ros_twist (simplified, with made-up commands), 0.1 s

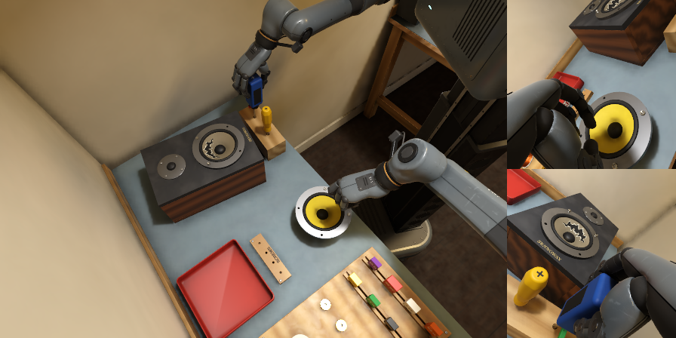R 489 -226 212, 0 0 -100, 94 33 0, 36, tips 18 23 123, 26 75 125, 6 76 125, -14 68 121. L 321 158 159, 1 0 -100, -100 8 -1, 4, tips 17 -32 107, 25 -61 109, 6 -44 75, -13 -41 67. Base. Camera 558 442 928, -2 -48 -87, -98 19 -9

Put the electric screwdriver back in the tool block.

right_twist: {linear: {x: 0.002, y: -0.004, z: -0.076}, angular: {x: 0.00, y: 0.00, z: 0.00}}
right_gripper: {position: 0.021}
right_thumb: {thumb_x: 0.000, thumb_y: 0.000, thumb_z: 0.000}
right_index: {index_x: 0.000, index_y: 0.000, index_z: 0.000}
right_middle: {middle_x: 0.000, middle_y: 0.000, middle_z: 0.000}
right_ring: {ring_x: 0.000, ring_y: 0.000, ring_z: 0.000}
left_twist: {linear: {x: 0.000, y: 0.000, z: 0.000}, angular: {x: 0.00, y: 0.00, z: 0.00}}
left_gripper: {position: 0.004}
left_thumb: {thumb_x: 0.000, thumb_y: 0.000, thumb_z: 0.000}
left_index: {index_x: 0.000, index_y: 0.000, index_z: 0.000}
left_middle: {middle_x: 0.000, middle_y: 0.000, middle_z: 0.000}
left_ring: {ring_x: 0.000, ring_y: 0.000, ring_z: 0.000}
cmd_vel: {linear: {x: 0.000, y: 0.000}, angular: {z: 0.00}}
